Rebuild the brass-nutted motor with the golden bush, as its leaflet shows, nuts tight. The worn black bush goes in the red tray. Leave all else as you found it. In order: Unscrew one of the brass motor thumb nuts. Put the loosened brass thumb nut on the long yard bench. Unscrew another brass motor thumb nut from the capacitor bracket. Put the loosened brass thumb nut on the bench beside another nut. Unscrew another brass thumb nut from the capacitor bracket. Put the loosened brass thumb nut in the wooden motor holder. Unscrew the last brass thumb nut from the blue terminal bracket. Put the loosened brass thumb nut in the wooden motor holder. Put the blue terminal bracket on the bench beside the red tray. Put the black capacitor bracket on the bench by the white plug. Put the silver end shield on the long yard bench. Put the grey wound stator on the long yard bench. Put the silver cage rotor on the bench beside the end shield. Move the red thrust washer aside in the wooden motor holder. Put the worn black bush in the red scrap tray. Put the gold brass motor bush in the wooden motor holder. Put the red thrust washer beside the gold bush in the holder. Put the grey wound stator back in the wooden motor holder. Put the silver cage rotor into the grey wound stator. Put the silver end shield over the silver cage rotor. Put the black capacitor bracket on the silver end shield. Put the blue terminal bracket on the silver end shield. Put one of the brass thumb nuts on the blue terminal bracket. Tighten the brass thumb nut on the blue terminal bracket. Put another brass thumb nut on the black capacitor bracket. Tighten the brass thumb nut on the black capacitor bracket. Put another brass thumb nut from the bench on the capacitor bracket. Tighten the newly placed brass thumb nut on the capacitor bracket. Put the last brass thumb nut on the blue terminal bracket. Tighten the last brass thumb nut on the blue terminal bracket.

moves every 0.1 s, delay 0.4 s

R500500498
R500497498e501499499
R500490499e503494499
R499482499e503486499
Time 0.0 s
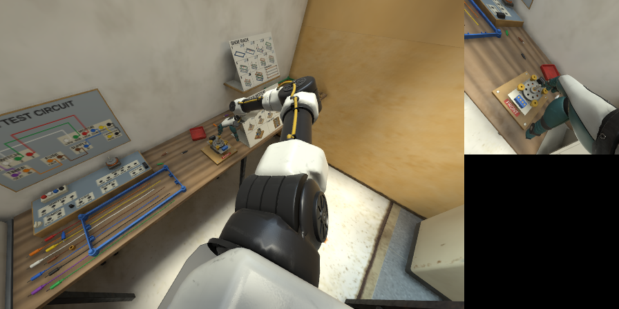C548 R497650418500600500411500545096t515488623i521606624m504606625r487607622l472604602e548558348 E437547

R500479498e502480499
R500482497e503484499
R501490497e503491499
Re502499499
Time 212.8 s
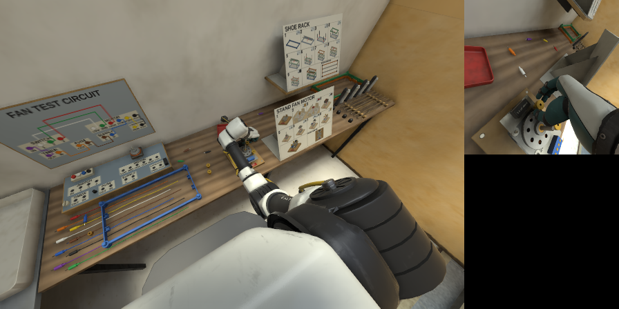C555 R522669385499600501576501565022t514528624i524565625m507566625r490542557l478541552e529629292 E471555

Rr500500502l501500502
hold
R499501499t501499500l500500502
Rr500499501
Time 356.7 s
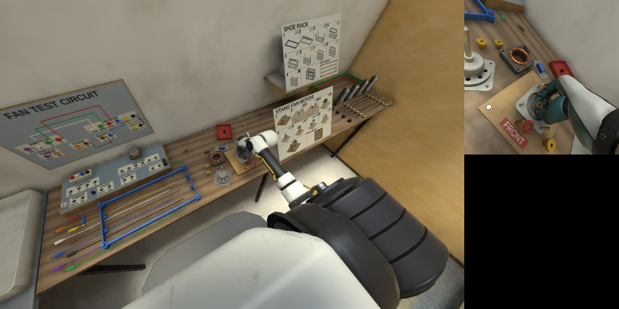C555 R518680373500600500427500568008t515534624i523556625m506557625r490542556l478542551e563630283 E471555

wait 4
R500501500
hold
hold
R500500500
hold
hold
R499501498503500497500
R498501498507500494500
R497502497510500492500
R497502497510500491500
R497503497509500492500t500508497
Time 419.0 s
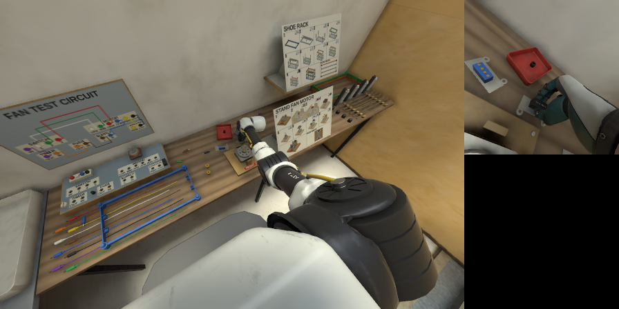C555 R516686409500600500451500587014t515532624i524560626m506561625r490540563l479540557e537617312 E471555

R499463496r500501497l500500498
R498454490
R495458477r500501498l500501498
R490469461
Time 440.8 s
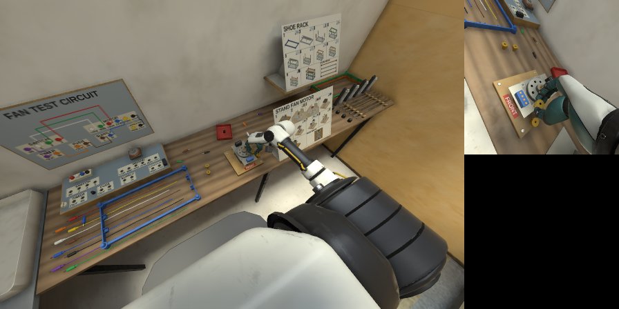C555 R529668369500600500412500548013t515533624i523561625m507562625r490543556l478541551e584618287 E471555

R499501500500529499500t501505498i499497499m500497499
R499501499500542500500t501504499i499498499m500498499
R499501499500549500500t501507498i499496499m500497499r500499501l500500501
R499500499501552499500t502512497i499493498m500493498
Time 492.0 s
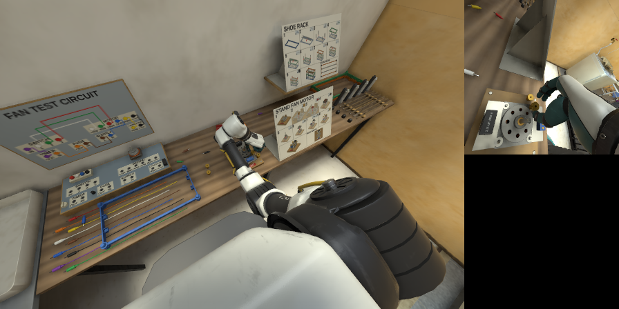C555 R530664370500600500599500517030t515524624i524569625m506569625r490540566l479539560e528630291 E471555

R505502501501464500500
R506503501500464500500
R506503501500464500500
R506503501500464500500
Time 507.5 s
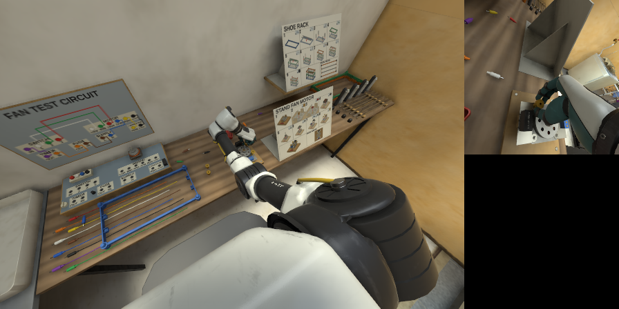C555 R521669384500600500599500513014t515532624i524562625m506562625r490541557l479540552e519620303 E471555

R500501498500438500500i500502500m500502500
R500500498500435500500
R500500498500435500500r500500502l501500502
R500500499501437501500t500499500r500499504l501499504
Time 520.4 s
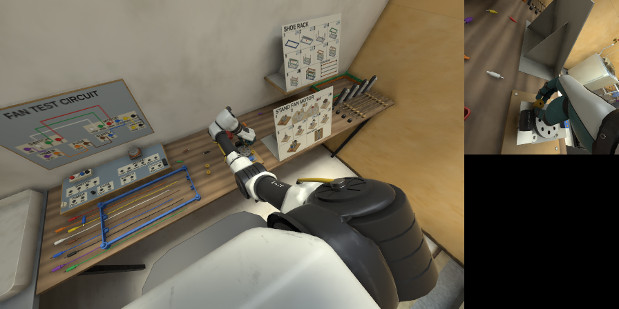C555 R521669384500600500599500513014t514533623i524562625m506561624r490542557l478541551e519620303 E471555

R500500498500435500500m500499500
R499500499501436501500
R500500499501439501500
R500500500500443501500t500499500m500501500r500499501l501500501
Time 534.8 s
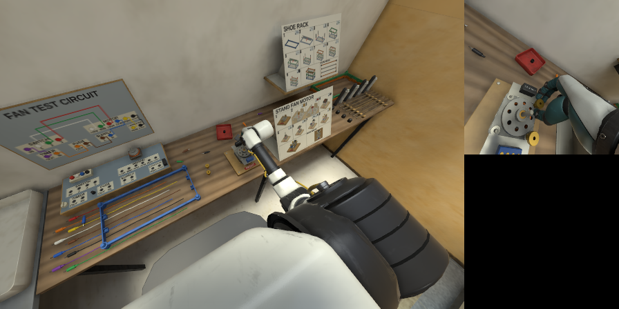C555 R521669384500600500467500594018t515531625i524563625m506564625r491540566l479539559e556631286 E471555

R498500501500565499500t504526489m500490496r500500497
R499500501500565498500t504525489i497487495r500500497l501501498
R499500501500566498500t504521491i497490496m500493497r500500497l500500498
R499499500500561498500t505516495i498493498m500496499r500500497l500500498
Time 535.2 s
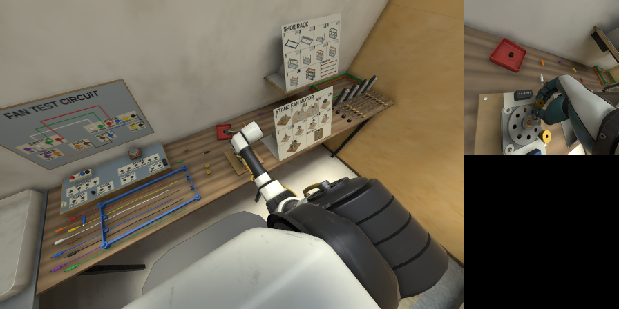C555 R521670384499600499522501598012t514535623i524563625m506561624r490540564l478539557e542633285 E471555

R500499500500538498500t505511497i499495499m500498500l500500498
R500499500500515499500t504510497r500501498l500501498
Rt504508498i499496499m500499499l500501498
R500500499500501500500t504506499i499497499m500500499
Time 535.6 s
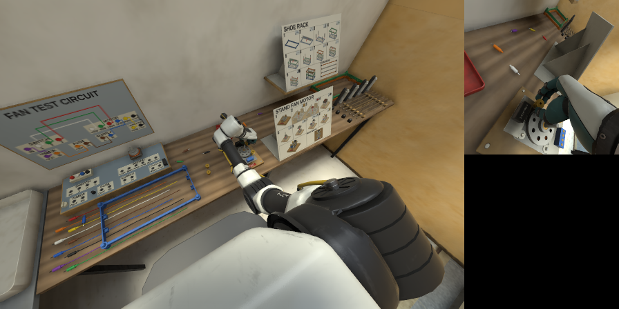C555 R521670384499600499589501545012t513534623i524561625m506560624r490540560l479540554e524626296 E471555

Rt503504499i499498499r499502499
Rt503504499m500501500r499501500l500500501
R500500500t501502499i500499499
R500500500500498500500t499500500i500499500m500499500r501499500l501500500
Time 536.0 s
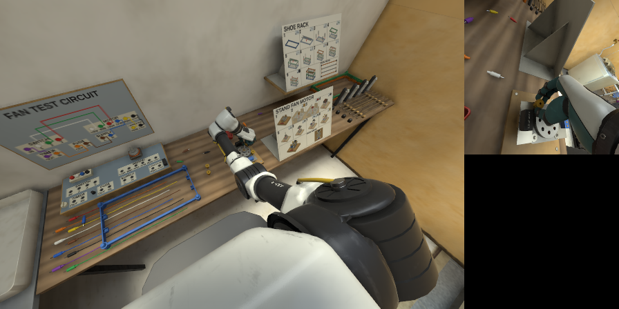C555 R521669384500600500599500513013t514533624i524562625m506561625r491540558l479541552e519620303 E471555

R500500499500483500500t500498500i500502500m500502500r501499500l500500499
R500501499500460501500t500497500i500504500m500503500
R500501498500443501500m500503500
R500500498500437500500
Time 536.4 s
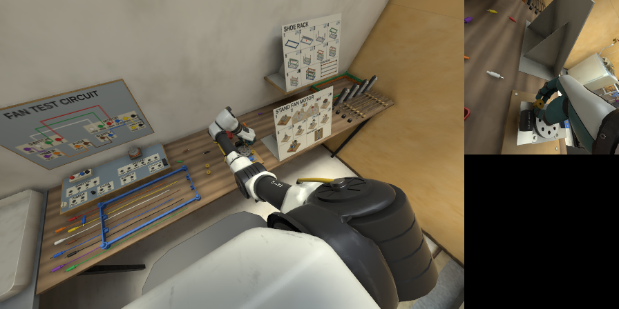C555 R521669384500600500599500513016t514532624i524563625m506562624r490541558l478541552e519620304 E471555

R500500498501435500500m500499500
R500500499501435500500t500499500m500500501r500500503l501499503
R500500499501437500500t501499500r500499504
R500500499500441501500m500501500l501498504
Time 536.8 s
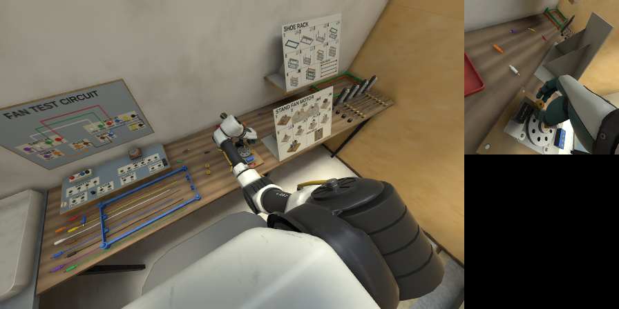C555 R521669384500600499577501563022t514529624i524566625m506565624r491541557l478541551e525628294 E471555

R500500499500450501500t501499500r499501504l500499504
R499500499500470501500r499501504l500499504
Rm501501500l500500504
Rr500500502l500500502
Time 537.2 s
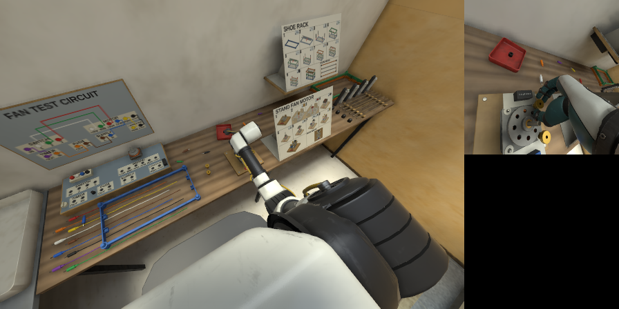C555 R521669384501600500502500600023t514528624i524567625m506565625r491540561l479540554e544633285 E471555

hold
Rt500503500i500498500m500497500r500500501
R500501500500501501500t500504500i500496500m500496500
R500501500500503500500
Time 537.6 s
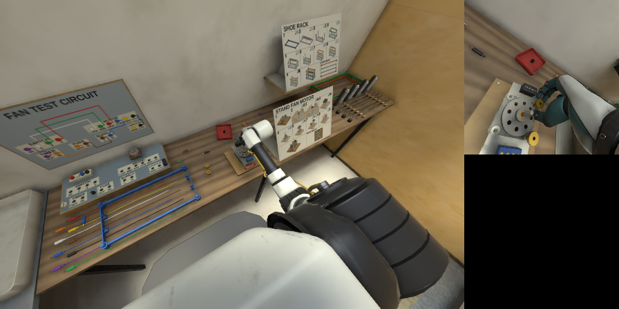C555 R521669384501600500466500594024t515527624i524567625m506566625r490541565l479539559e556631286 E471555

R500501499500519500500t500501500i499500500m499500500
R499501499500538500500t501514495i498495498m499494497r500500499l501500499
R498501499500553500500t503525490i498489496m499488495r500500497l501500497
R498501500500561499500t504534484i498483494m499484493
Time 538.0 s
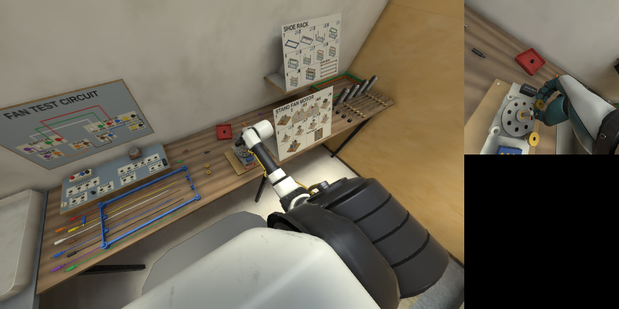C555 R521669384500600500467500594019t515530624i524564625m507564625r490541566l478539559e556631286 E471555

R498500501500564499500t506537480i497480492m499483492r500500497
R498500501500565498500t506538479i497480492r500500497l501500498
R499500501500566498500t505534482i497482493m501486493l501501498
R500500501500565498500t504530485i497485494m502489494r500500497l500500498
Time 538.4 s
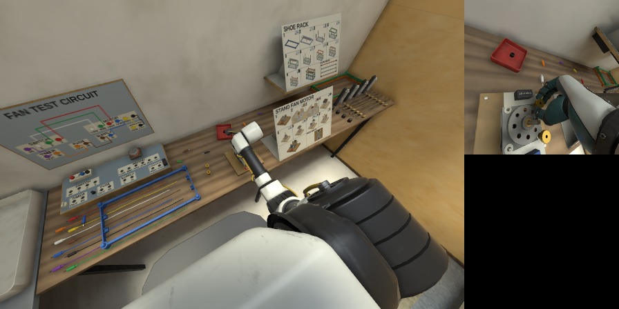C555 R521670384499600499520501598012t515535623i524563624m506560624r490541564l479539557e545633284 E471555

R500499501500552498500t503524489i496489496m501492496l500500498
R500499500500528499500t503518493i497493497m500494497r500501497l500500498
R501499500t502513495i498494498m500496498l500501498
Rt502511496i499495498r500501498
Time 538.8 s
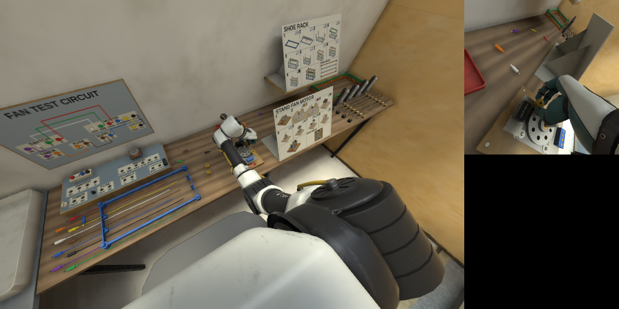C555 R521670384499600499589501546010t515535623i525561624m505559623r490540561l479540555e526628294 E471555

Rt502510497m501497499r500501498l500501499
Ri499495499
Rt500504499i500498500m500499500r500500501
R501500500500495500500t500499500i500501500m499501500l500499501
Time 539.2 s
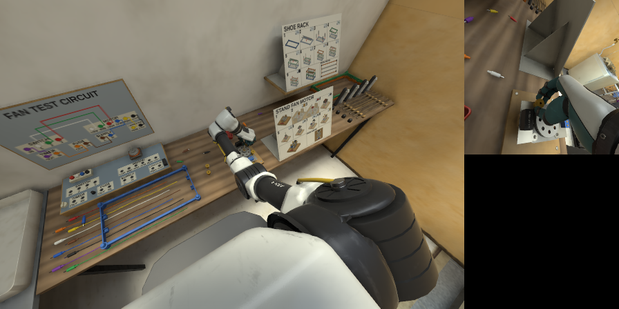C555 R521670384500600500599500513012t515534623i524563624m505561624r490541558l479540552e519620303 E471555

R501500500500474500500t500498500i500503500m499503500
R500500499500452500500
R500501498500439500500i500501500
R501500498500435500500i500498500
R501500498501434500500t499501499m500499500
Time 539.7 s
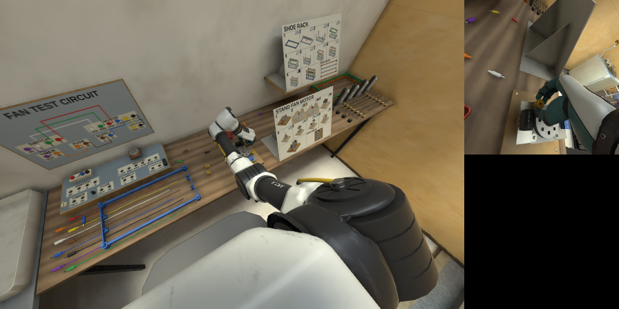C555 R521669384500600500598500518015t515532623i524563625m505561624r490541558l478540552e519621303 E471555

R500500499501435501500
R500500499501438501500
R499500500501442501500
R499500499501458501500
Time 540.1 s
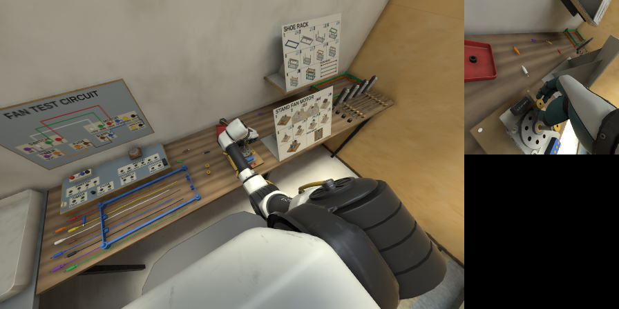C555 R521669384500600499554501584018t515531623i524564625m505564624r490541558l478540553e531631289 E471555

R499500499500479501500
hold
hold
hold
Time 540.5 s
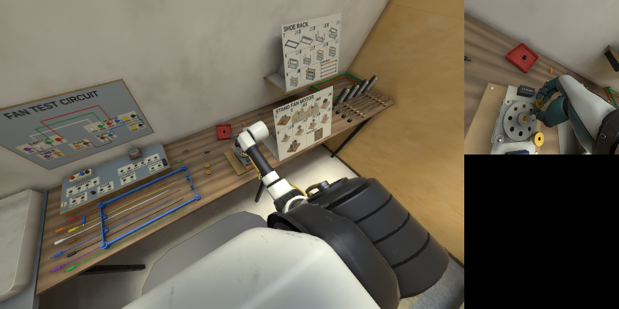C555 R521669384501600500476500597017t515531623i524564625m505563624r490541558l478540553e551632285 E471555

R499501500500501500500t500500502i500498501m502503501r500499508l501499507
R499501500500505500500
R499501499500523500500t500501501
R499501499500542500500t502514495i498493497m500493497r499500500l500501500
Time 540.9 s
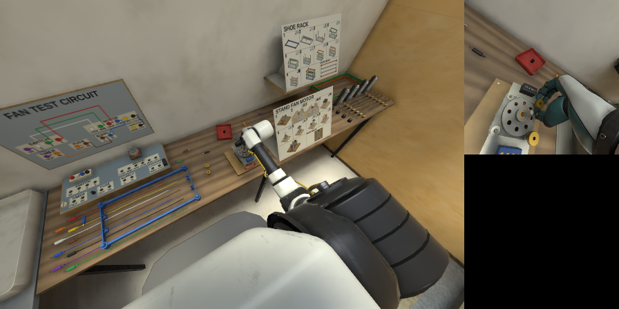C555 R521669384500600500466500594017t515531623i524564625m505563624r490541558l478540553e556631286 E471555

R498501499500555500500t503526489i497487495m499486495r500500497l500500497
R499500500500562499500t504528487i497485494m499486494
R499500500500565498500t504528487i497484494m499487495r500500497l501500497
R499500501500565498500t504527488m499489495r500500497
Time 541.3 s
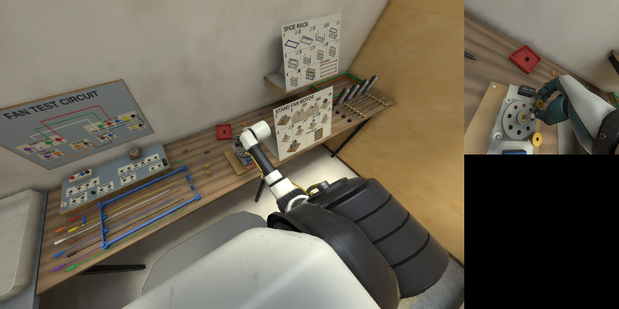C555 R521669384500600500494500600015t515533624i524562626m507564624r490540566l479539559e549633284 E471555

R499500501500565499500t503525489i498486494l501501498
R500500500500563499500t503522491i499488496m500492497r500500497l500501498
R500499499500547499500t503518493i499491497m501494498l500500498
R501499499499523499500t503514495i498493498m501495499r500501497l500500498
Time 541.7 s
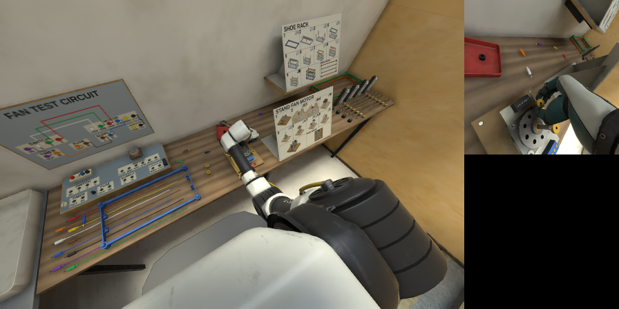C555 R521670384499600499564501577012t515535623i523562625m506561624r490540562l479539556e534632287 E471555

R501499499499507499500t502511496i498494498m500496498l500501498
Rt501507498i499496499m500498499
R500500499500500500500r499501499
Rt501506499i499497499r500501499
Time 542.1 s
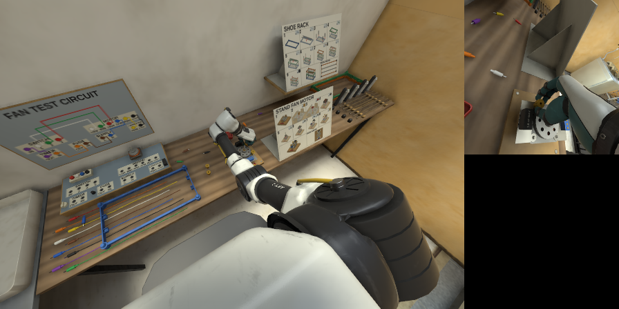C555 R521670384500600500599500515012t514534623i524561625m506561624r490540559l479540553e520622302 E471555

R500500499500499500500t500502500i500499500m500499500r500500501
R500500499500491500500t500499500i500501500m500501500r500499501
R500500499500469501500t500497499i500503500m500503500
R500501498500448501500t500498499
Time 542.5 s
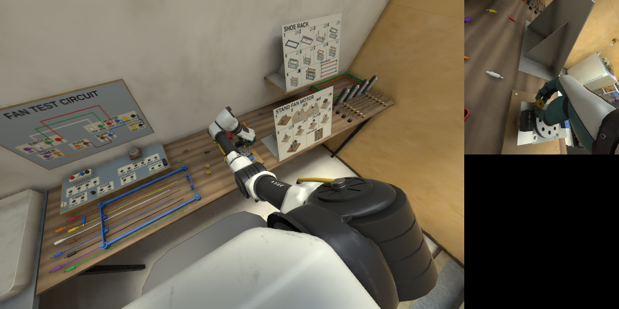C555 R521670384500600499599500512014t514533623i524561625m506562624r490542557l479541551e519620304 E471555

R500501498500438500500
R500500498501436500500i500501500
R500500499501435500500t500499500i500501500r500500502l500499502
R500500499501436501500t500498501i500501500m500501501r500500504l500499504
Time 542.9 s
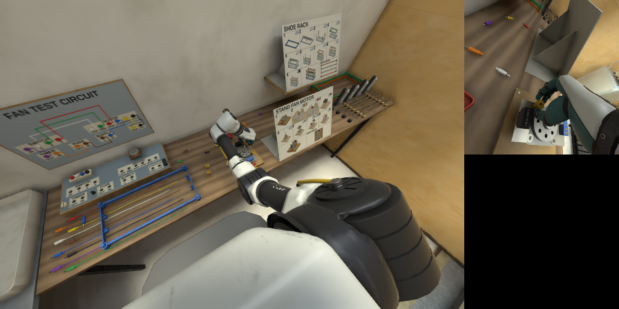C555 R521670384500600499593501538018t514530623i524563625m506564624r490541558l479541551e521623300 E471555

R500500499500439501500i500501500l500499503
R500500499500444501500
R499500499501463501500m500501500r500500502l500500502
R499500500501483501500t501500500r500500502
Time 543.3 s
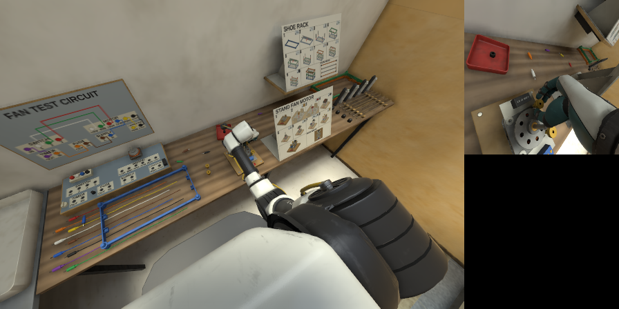C555 R521669384501600499530500595020t514529623i524565625m506564624r490541559l478540553e537633286 E471555

R498501499500496501500r500500502
Rr500500502l500500502
Rr500500502
R500501500t500504500i500496500m500496500r500500502l501499503
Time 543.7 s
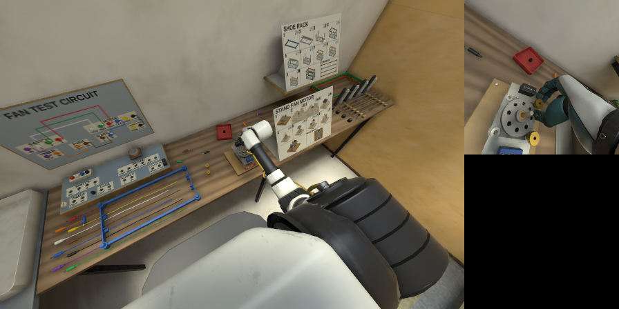C555 R521669384501600501468500595023t514527624i524566625m506566625r490541562l478540556e555631286 E471555

R500501500500501500500
R499501500500511500500m500496500
R499501499500531500500t501508498i499496499m500496499l500500499
R499501499500549500500t502521493i498490497m500491496r500500497l500500498
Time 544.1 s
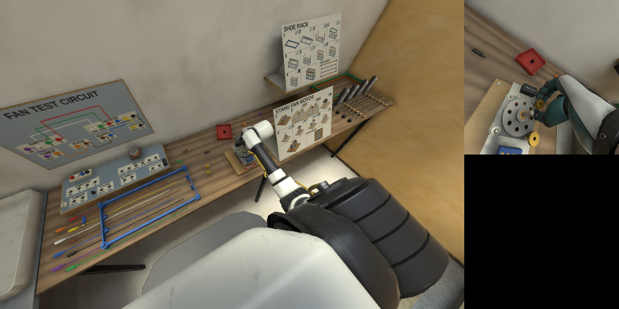C555 R521669384500600500466500594022t515528624i524565625m506566625r490541565l478539559e556631286 E471555

R498501499500559499500t504531486i497484494m500486493l501500497
R498500500500563499500t504528487r500500497
R499500501500565499500t503526489i497484494r500500497l501501497
R499500501500565499500t503523491i497486495m499489495r500500497
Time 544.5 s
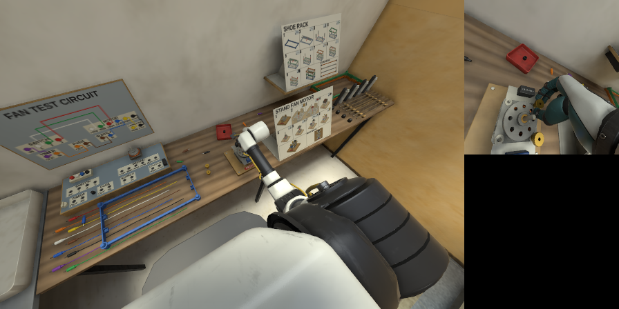C555 R521670384500600500492500600014t515533624i524562625m506562625r490541566l479539559e552632285 E471555

R499500501500565499500t503520492i498489496m499491496r500500497l500500498
R499500500500560498500t503515495i499492498m499494498r500500497l500500498
R500499499500539498500t503511497i499494498m500496499l500500498
Rt503507498i499496499m500497499r500501497l500501498
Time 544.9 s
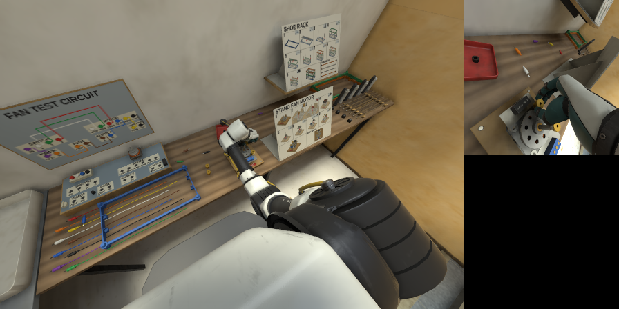C555 R521670384499600500570501572012t515534623i524561625m507560624r490541562l479539556e532631288 E471555

Rt502505499i499497499m500498499l500501498
R500500499t502502500i499498500m500499500r499501499l500501499
Rr499501501l500501501
Rt501502500i500499500m500499500r500500501l500500501
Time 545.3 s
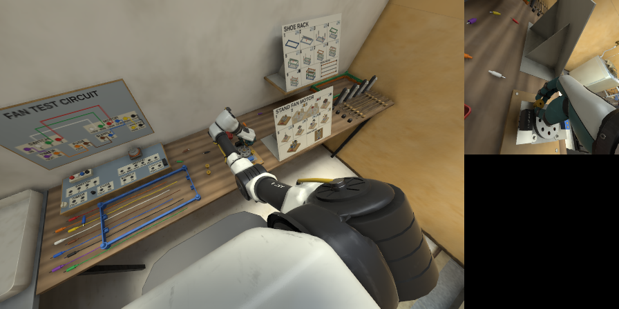C555 R521670384500600500599500513013t514533624i524561625m506561625r490540559l479540553e519621302 E471555

R500500499500499500500t500501500i500500499m500500499r501500500
R500501499500484501500t500498499i500502499m500502499
R500501499500460501500t500497500i500504500m500504500
R500501499500442500500
R500500498500437500500t500498500
